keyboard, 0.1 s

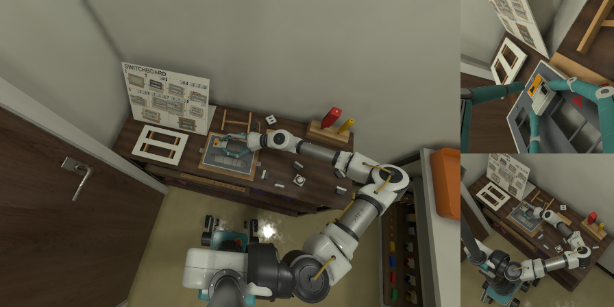R -33 870 392, -82 53 21, 52 85 -12, 43, tips 0 -28 199, 25 11 199, -26 11 199. Base. Camera 954, 0 93 36, 100 0 0

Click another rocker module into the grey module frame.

> x4 thumb 0 -2 -1 index 3 2 0 middle -2 2 0
